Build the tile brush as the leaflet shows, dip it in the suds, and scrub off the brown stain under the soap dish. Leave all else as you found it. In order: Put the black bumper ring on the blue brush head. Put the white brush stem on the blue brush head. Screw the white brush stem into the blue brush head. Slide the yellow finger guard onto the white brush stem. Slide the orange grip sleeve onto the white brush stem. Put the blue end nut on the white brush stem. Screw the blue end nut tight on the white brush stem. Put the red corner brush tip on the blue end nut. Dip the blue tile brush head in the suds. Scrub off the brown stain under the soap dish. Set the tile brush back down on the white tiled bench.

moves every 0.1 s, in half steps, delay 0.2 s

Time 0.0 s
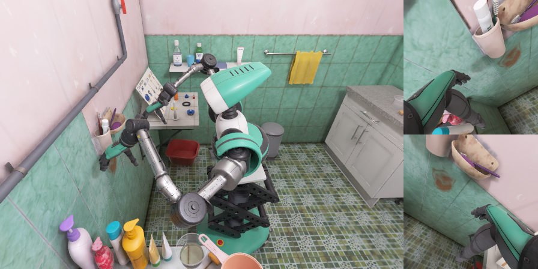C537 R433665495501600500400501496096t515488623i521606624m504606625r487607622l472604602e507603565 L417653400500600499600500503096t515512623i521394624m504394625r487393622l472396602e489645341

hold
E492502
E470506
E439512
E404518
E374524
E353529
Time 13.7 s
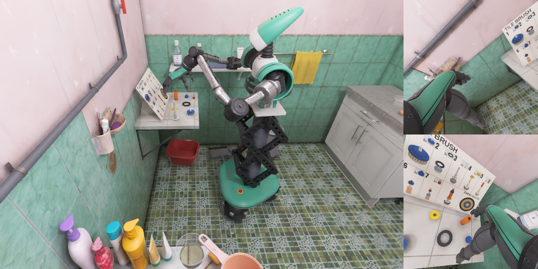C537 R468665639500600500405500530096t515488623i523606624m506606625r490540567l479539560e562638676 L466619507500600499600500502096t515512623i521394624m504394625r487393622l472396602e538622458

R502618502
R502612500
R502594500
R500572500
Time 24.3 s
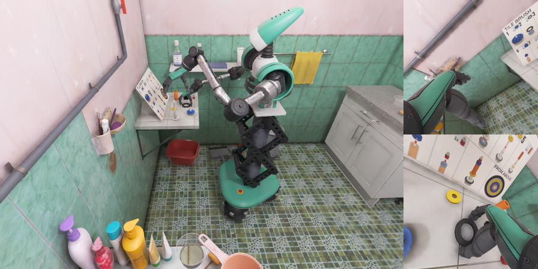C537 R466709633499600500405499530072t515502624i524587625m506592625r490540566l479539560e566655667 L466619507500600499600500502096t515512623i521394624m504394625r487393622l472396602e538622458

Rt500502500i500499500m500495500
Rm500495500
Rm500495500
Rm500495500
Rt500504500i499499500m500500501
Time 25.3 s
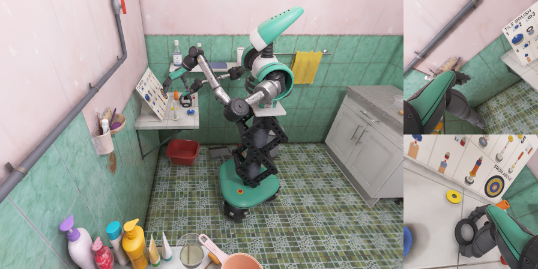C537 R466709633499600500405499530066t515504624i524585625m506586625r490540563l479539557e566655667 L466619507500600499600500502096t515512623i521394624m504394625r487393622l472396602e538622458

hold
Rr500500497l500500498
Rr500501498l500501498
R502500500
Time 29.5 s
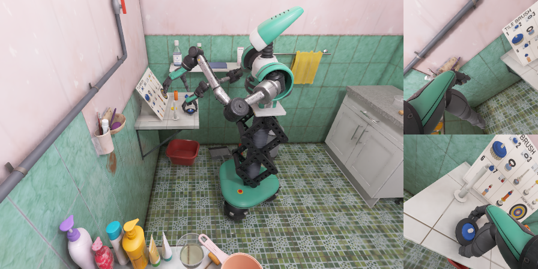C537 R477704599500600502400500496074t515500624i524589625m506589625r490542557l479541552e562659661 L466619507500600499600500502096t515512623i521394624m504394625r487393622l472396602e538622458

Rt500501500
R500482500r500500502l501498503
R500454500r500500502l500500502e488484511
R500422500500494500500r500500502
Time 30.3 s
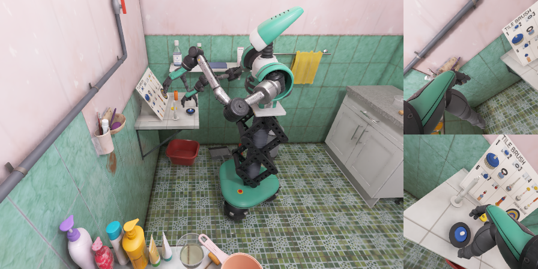C537 R476686598500600502401500484086t515497624i524597625m506597625r490541564l479538558e558652664 L466619507500600499600500502096t515512623i521394624m504394625r487393622l472396602e538622458

R443438466498426498500r500499501l500501501
R432450460498426498500
R428456455498426498500
R428460455496426499500l501500500
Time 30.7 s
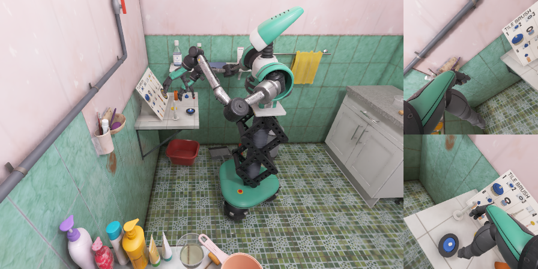C537 R466672592500600502421501439086t515497624i524597625m506597625r490540566l478539559e547647661 L466619507500600499600500502096t515512623i521394624m504394625r487393622l472396602e538622458

R428464453496426499500
R440478460498436500500
R456502469498456500500
R476516483498476500500
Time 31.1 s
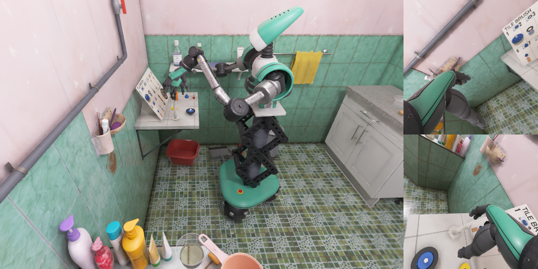C537 R454665584500600500456500410086t515497624i524597625m506597625r490540566l479539559e530639644 L466619507500600499600500502096t515512623i521394624m504394625r487393622l472396602e538622458

R490512494
R498502500500498502500
R500500502
hold
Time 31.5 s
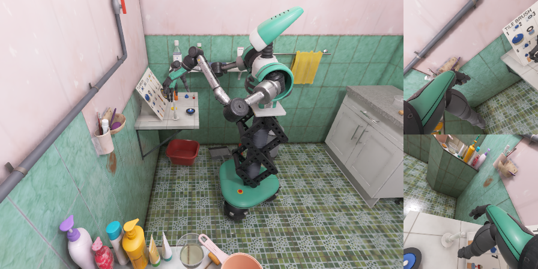C537 R449667581500600500470500404086t515497624i524597625m506597625r490540566l479539559e527638639 L466619507500600499600500502096t515512623i521394624m504394625r487393622l472396602e538622458

hold
R501522504t500506500i500494500m500494500
R502546508t500511500i500488500m500489500
R502562508t500512500i500487500m500488500
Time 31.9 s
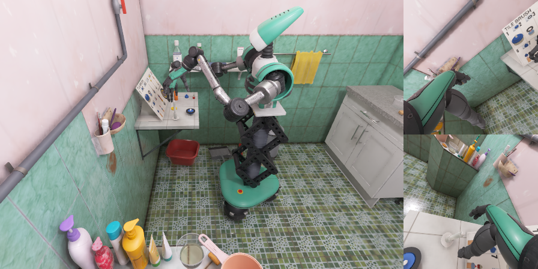C537 R449668581500600500470500404083t515498624i524596625m506596625r490540566l479539559e528638639 L466619506500600499600500502096t515512623i521394624m504394625r487393622l472396602e538622458

R501558504t500511500i500487500m500488500
R500548500t500511500i500487500m500488500
R502534500t500510500i500488500m500488500
R502518500t500510500i500490500m500488500
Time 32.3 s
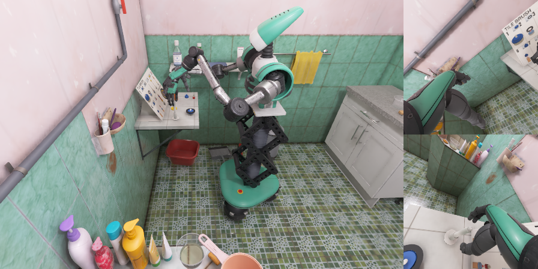C537 R449681582500600500470500405049t515514625i524576625m506579625r490540566l479539559e530642639 L466619507500600499600500502096t515512623i521394624m504394625r487393622l472396602e538622458

Rt500509500i500495500m500495500
Rt500503500i500497500m500495500
Rt500504500
Rt500503499i499498499
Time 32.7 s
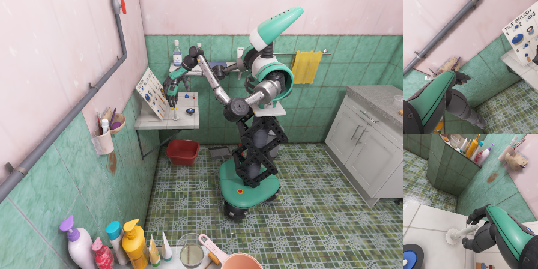C537 R449682582500600500470500405032t515522625i524569625m506570625r490540566l479539559e530643639 L466619507500600499600500502096t515512623i521394624m504394625r487393622l472396602e538622458

Rt501512497i499493499m500494498r500501498l500500498
Rt500502500i500499500m500499500r500501500l500500501
Rt501507499i500497500m500496499r500500499l500500499
Rt500495502i500504501m500503501r500500501l500500501
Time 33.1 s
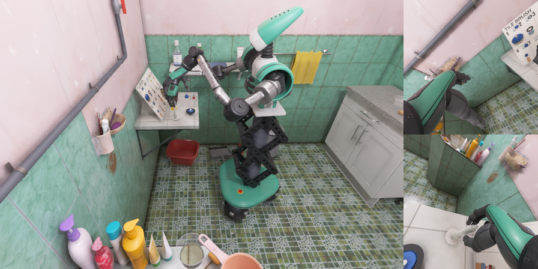C537 R449682582500600500470500405020t515530623i523564625m506565624r490541565l479539558e530643639 L466619507500600499600500502096t515512623i521394624m504394625r487393622l472396602e538622458

Rt500501501i500497501m500496501
R500500498t500502501r500500501
Rt500505500i500494500m500495500
Rt500505500i500493500m500494500
Rt500505500i500494500m500494500
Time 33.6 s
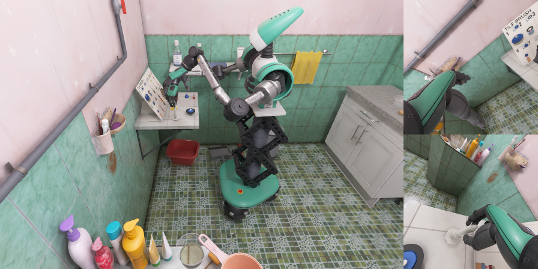C537 R449682582500600500470500405017t515530625i524563626m506563626r490540566l479539559e530643638 L466619507500600499600500502096t515512623i521394624m504394625r487393622l472396602e538622458

Rt500505500i500494500m500495500
Rt500500499i500499499m500494499
Rt500504499i499496499m500498499
Rt500509497i499494498m500497498r500500498l500500498
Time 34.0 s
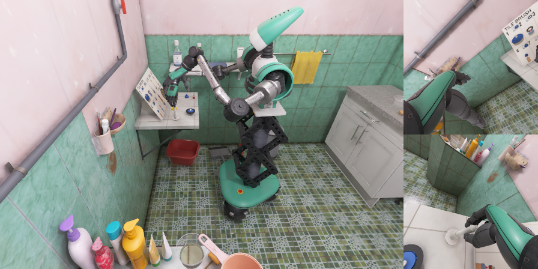C537 R449682581500600500470500405010t515533625i524558627m506557626r490540566l479539559e530643638 L466619507500600499600500502096t515512623i521394624m504394625r487393622l472396602e538622458

Ri499495499m500499499r500500497l501500497
Rt501508498i499496499
Rr500500497l501501497
Rr500500497
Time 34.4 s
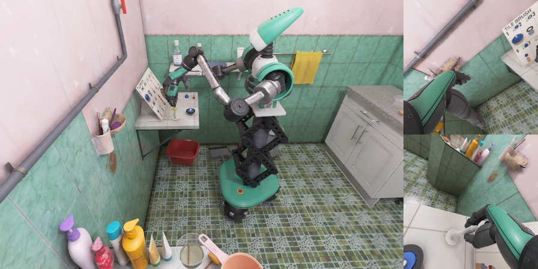C537 R449682581500600500470500405009t515534624i524558626m506557626r490540564l479539557e530643638 L466619507500600499600500502096t515512623i521394624m504394625r487393622l472396602e538622458

R502496500i499495498
R506480501500498500500m500497498r500501498l500501499
R512464506500492500500l500501499
R521458512500466500500
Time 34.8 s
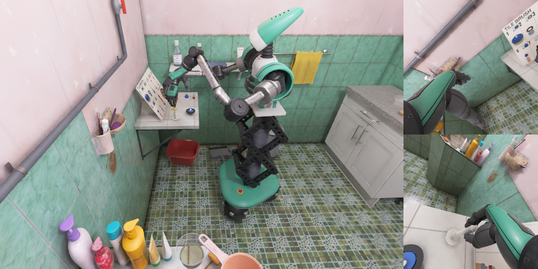C537 R450681581500600500471500404009t515533625i524558626m507557625r490540561l479540555e530643639 L466619507500600499600500502096t515512623i521394624m504394625r487393622l472396602e538622458

R531464518500436500500r499501499l500500499
R537472520500420498500t501508498
R539478520500416498500t501509498r500501498l500500499
R540482522500416498500
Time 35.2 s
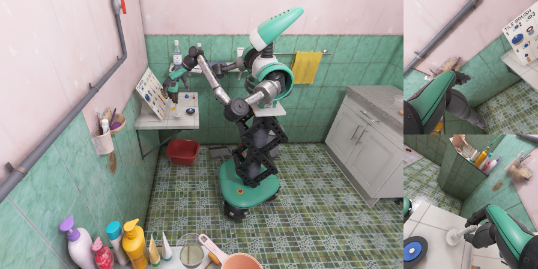C537 R455674585500600500506500400009t515533625i524558626m507557625r490542559l478541554e527638638 L466619507500600499600500502096t515512623i521394624m504394625r487393622l472396602e538622458

R542482521500416498500
R542482523500416498500i499494498l500500499
R542480521500416498500e484458483
R542480521500416500500e484448500
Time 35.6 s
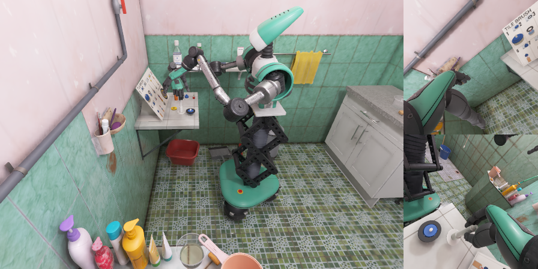C537 R463670590500600500560500420009t515534625i524558626m507557625r490542558l478541553e523632632 L466619507500600499600500502096t515512623i521394624m504394625r487393622l472396602e538622458

R540480524500416500500e487432515
R542484523500416500500e488424519
R540486524502420498500e496426517
R538498522502432498500e499448515
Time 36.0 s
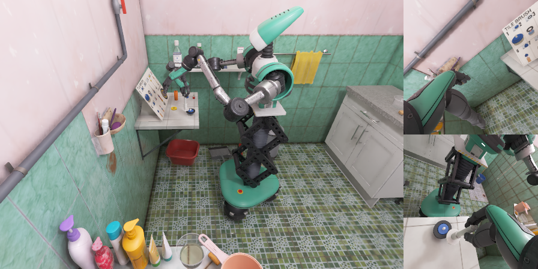C537 R471667594499600501594501467008t515534625i524558626m507557625r490542558l478541552e521620635 L466619507500600499600500502096t515512623i521394624m504394625r487393622l472396602e538622458

R531512518502448498500e503474512
R517512511500470498500
Rt502509497
R500500500500498500500
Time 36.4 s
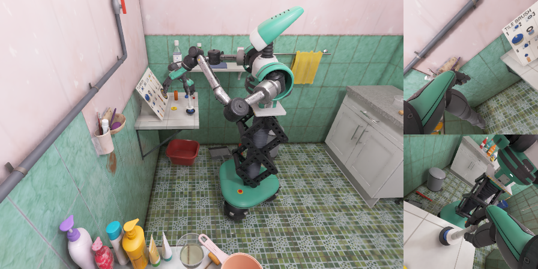C537 R477668598500600501600500504008t515534625i524558626m507557625r490542558l478541552e521613638 L466619507500600499600500502096t515512623i521394624m504394625r487393622l472396602e538622458

R502500500
hold
hold
hold
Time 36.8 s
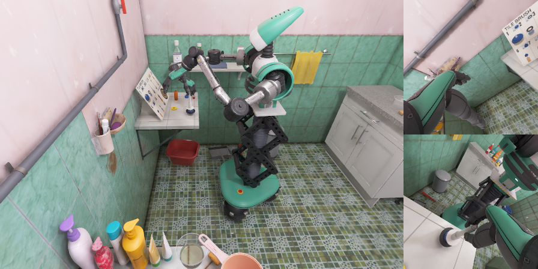C537 R477668598500600501600500505008t515534624i524558626m507557625r490542558l478541552e521613638 L466619507500600499600500502096t515512623i521394624m504394625r487393622l472396602e538622458

R499510506502500498500
R498518511503500497500
R498522509e496502493
R498518502502500500500e496496493
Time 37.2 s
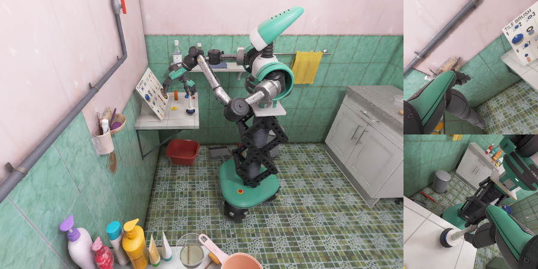C537 R477670600501600502600499504008t515534624i524558626m507557625r490542558l478541552e521614637 L466619507500600499600500502096t515512623i521394624m504394625r487393622l472396602e538622458

R500510500
hold
hold
R500502502
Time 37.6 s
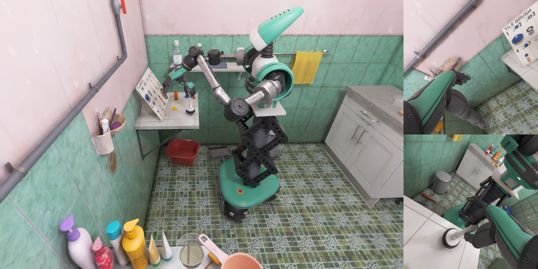C537 R477673600501600503600499504008t515534624i524558626m507557625r490542558l478541552e520613636 L466619507500600499600500502096t515512623i521394624m504394625r487393622l472396602e538622458

hold
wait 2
R500502500500476500500t503511497i498493498m499496499r499501499e495484489
R500502500500450500500l500501499
R502500498500438502500r500501498e492470481
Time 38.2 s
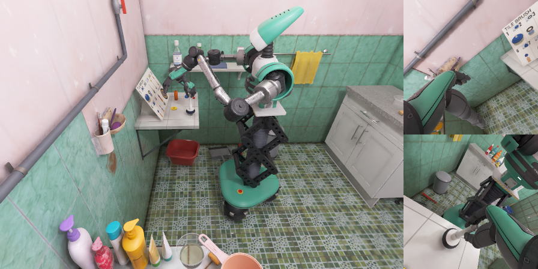C537 R477673600501600503600499509008t516534624i524558626m506557625r490542558l478541552e520612636 L466619507500600499600500502096t515512623i521394624m504394625r487393622l472396602e538622458

R502502498500442500500t501511497i499492497e495470485
R500506500500462500500
R500510500500492500500t498508498i499493498m500499500
R500510500500544500500i498493498
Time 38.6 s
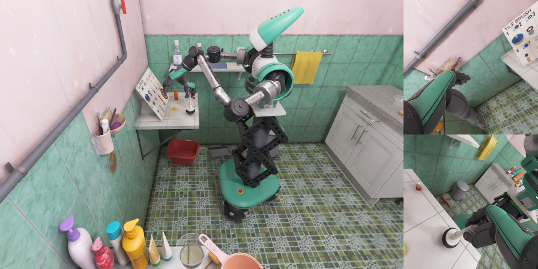C537 R477673600500600503589499545007t518535624i524558626m506555625r490543556l478542551e519607633 L466619506500600499600500502096t515512623i521394624m504394625r487393622l472396602e538622458

R498508502500590500500t498509497i498492497e504518518
R497508503500616498500t499511497m500498499e512520536
R497506503500624498500t501511497m500496499e521516559
R498506502500624498500t502511497m500496498
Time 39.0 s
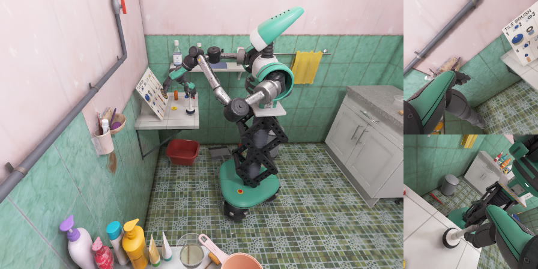C537 R477673600501600503600499498007t515535624i524557625m506557626r490543556l478542551e520610637 L466619507500600499600500502096t515512623i521394624m504394625r487393622l472396602e538622458

R498506502498624500500t503510497
R497504505498624500500
R497504505498626500500e571500605
R497504505498626498500
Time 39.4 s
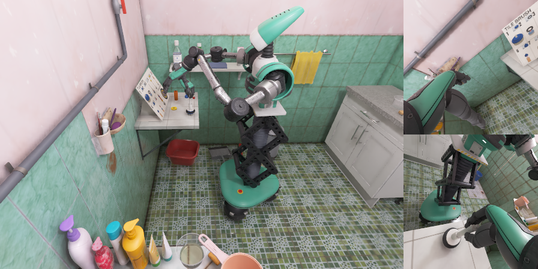C537 R477674600502600502564500423007t515535624i524557625m506557625r490543556l478542551e529612654 L466619507500600499600500502096t515512623i521394624m504394625r487393622l472396602e538622458

R499504504498624500500e581482588
R499504504498614500500
R500504502496606501500
R498502502496596501500
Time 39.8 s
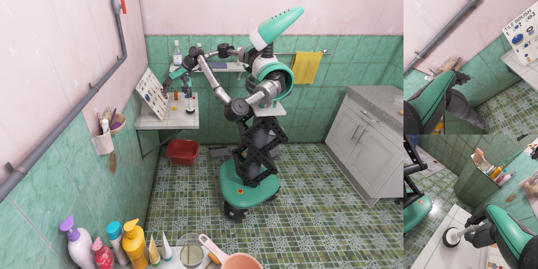C537 R477674601503600500486500401007t515535624i524557625m506557625r490543556l478542551e543609671 L466619507500600499600500502096t515512623i521394624m504394625r487393622l472396602e538623458

R500502500496586501500e533476521
R500504500498578500500
R502504500500576500500
R504502499500578500500
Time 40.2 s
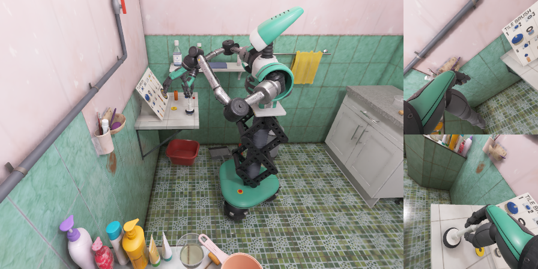C537 R477674601501600497432499427007t515535624i524557625m506557625r490543556l478542551e551604677 L466619507500600499600500502096t515512623i521394624m504394625r487393622l472396602e538622458

R502502500498580500500
R500502500498584500500
R500502500500598500500
R500502498500614500500
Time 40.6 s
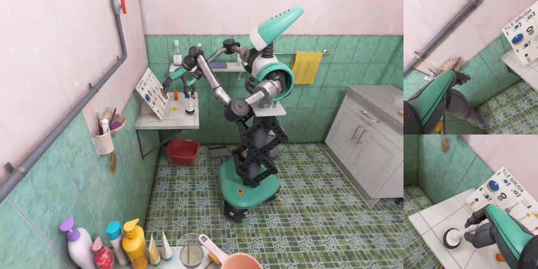C537 R477674601500600497402499481007t515535624i524557625m506557625r490543556l478542551e550605676 L466619507500600499600500502096t515512623i521394624m504394625r487393622l472396602e538622458

R499502496500624500500e419504434
R501504496500626500500
R502504498500624500500e418508408
R503504497500624498500
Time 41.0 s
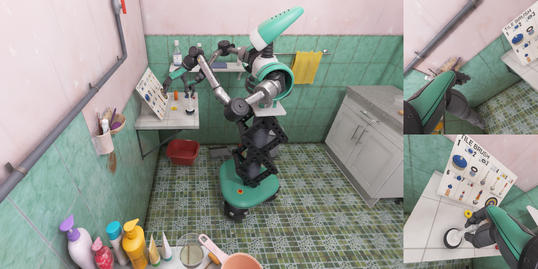C537 R477674601497600498420499560007t515535624i524557625m506557625r490543556l478542551e537606665 L466619507500600499600500502096t515512623i521394624m504394625r487393622l472396602e538622458

R503504497502624498500e441520411
R503506495501624496500e448494405
R503506495501624496500e458460407
R503506495500612498500e469450417
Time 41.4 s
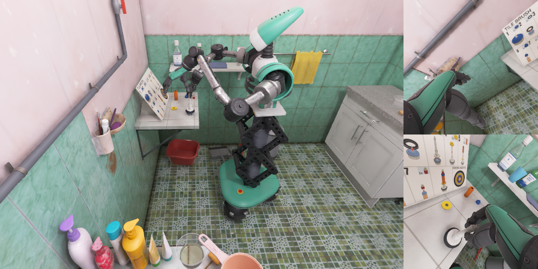C537 R477674601496600500482499598007t515535624i524557625m506557625r490543556l478542551e525607647 L466619507500600499600500502096t515512623i521394624m504394625r487393622l472396602e538622458

R501504496500572498500
R502504498500530498500
hold
R502506500
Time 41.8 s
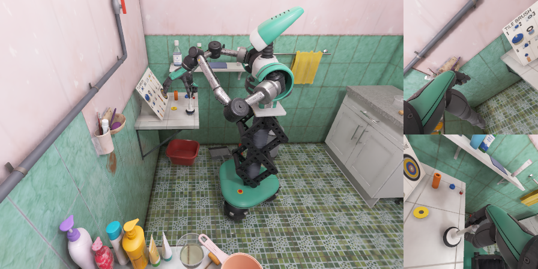C537 R477674600497600503535499594007t515535624i524557625m506557625r490543556l478542551e521601636 L466619506500600499600500502096t515512623i521394624m504394625r487393622l472396602e538622458

Rt503510497
R502504498t502505499i499497499m500498499e499494494
R502502498t500499500i500501500m500501500e501484494
R500500498500470500500e504470499
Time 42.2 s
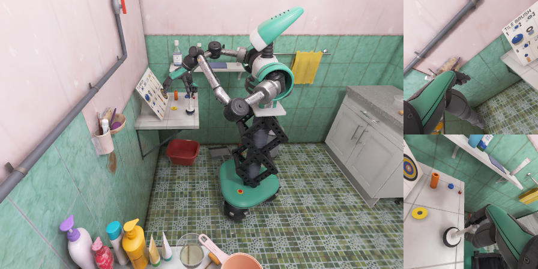C537 R477674600497600502535499594007t515535624i524557625m506557625r490543556l478542551e521601636 L466619507500600499600500502096t515512623i521394624m504394625r487393622l472396602e538622458

R500500498500424500500t500498500i500501500m500502500
R502498500500392502500t500498500i500502500m500502500
R502496502498380502500t500497500i500503500m500504500
R502494502498378502500t500492500i499510500m500509500r500500503l500500502
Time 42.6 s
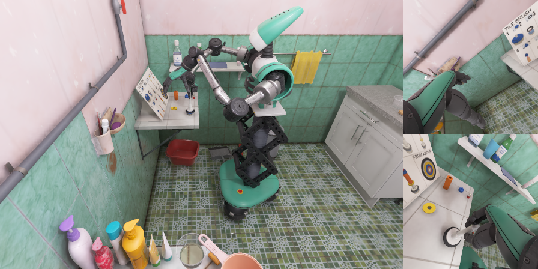C537 R477674600497600501492498600012t515532624i525559626m506559625r490543556l478542551e523595640 L466619506500600499600500502096t515512623i521394624m504394625r487393622l472396602e538622458

R500494502500378502500t500494500i499508500r500498506l501498505e554474584
R500496502500380502500r500499504l500499503e564494594
R498496502500380502500r500498505l501498505e574524602
R499498504500380502500m501501500r500499504e583546602
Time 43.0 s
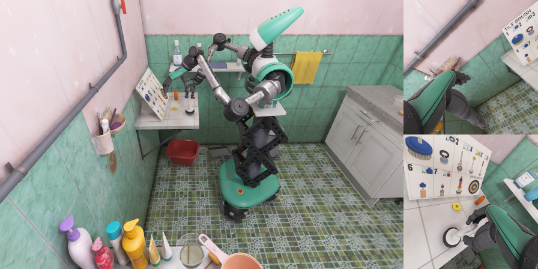C537 R478674600498600498414499550027t515526624i524568626m506568625r490542561l478540555e533591657 L466619507500600500600500502096t515512623i521394624m504394625r487393622l472396602e538622458

R499498506500382502500r500498503l501499504
R497496507498392502500r500500502
R497498505498410502500r500500502
R496496501498422502500
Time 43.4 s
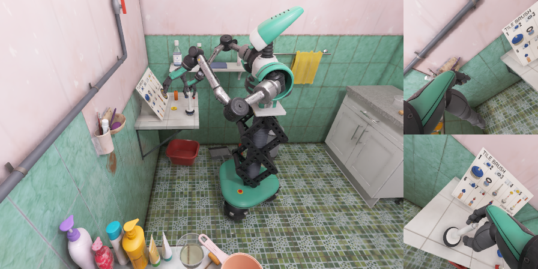C537 R478674601500600498402500482028t515525624i524568626m507569625r490540565l479539559e548597673 L466619507500600499600500502096t515512623i521394624m504394625r487393622l472396602e538622458

R496498501498428500500
R495496503498430500500
R495498505498432500500
R497498505498434500500
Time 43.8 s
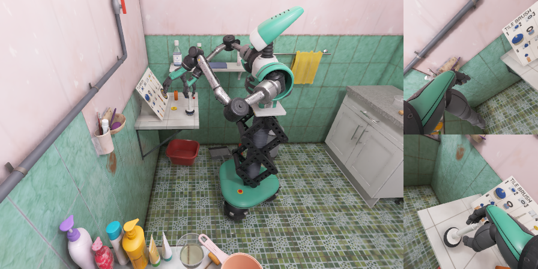C537 R478674601501600498425499434028t515525624i524568626m507569625r490541566l479539559e551598676 L466619506500600499600500502096t515512623i521394624m504394625r487393622l472396602e538622458

R498500502500428498500
R500498500500416500500
R500498498500406500500
R500500498500394500500
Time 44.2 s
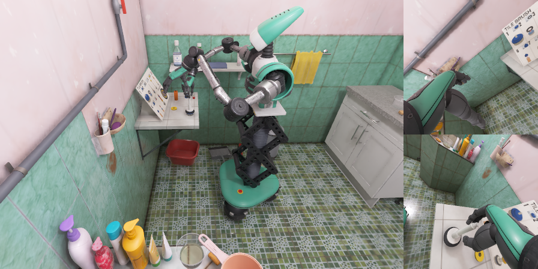C537 R477673601503600498467499406028t515525624i524568626m507569625r490541566l479539559e547603674 L466619507500600499600500502096t515512623i521394624m504394625r487393622l472396602e538622458

R500500498500384500500e424522429
R500500498500378500500
R499500496500378500500e424508400
R501500496502378500500
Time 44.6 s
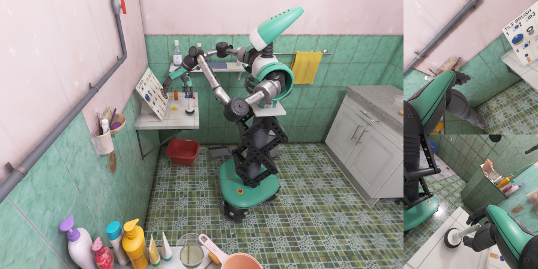C537 R477673601503600500552498415028t515525624i524568626m507569625r490541566l479539559e533608661 L466619507500600499600500502096t515512623i521394624m504394625r487393622l472396602e538623458

R502498498502378500500
R504500499504378501500e456496407
R502498498504378501500
R500498500505376503500e480478439
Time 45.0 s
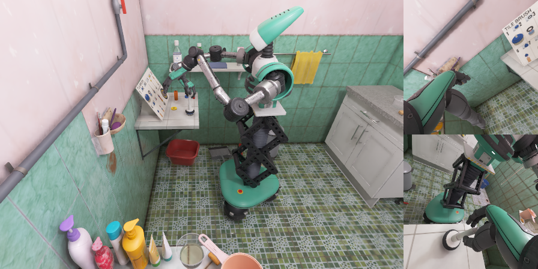C537 R477673600502600501596498472028t515525624i524568626m507569625r490541566l479539559e522609642 L466619507500600499600500502096t515512623i521394624m504394625r487393622l472396602e538622458

R500498500502384502500
R500496500502424502500
R500498502504468501500
hold
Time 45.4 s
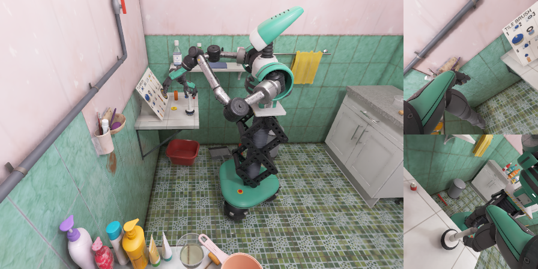C537 R477673600501600502590499544028t515525624i524568626m507569625r490541566l479539559e519606633 L466619506500600499600500502096t515512623i521394624m504394625r487393622l472396602e538622458

R498500502
hold
hold
hold
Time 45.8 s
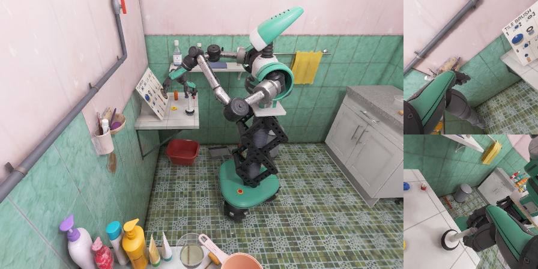C537 R477673600500600503588498547028t515525624i524568626m507569625r490541566l479539559e519606633 L466619507500600499600500502096t515512623i521394624m504394625r487393622l472396602e538622458

R498500498t500505500i500494500m500495500
R494500499
R496500499t500505500i500494500m500495500
Rt500505500i500493500m500495500
Rt500505500i500494500m500495500
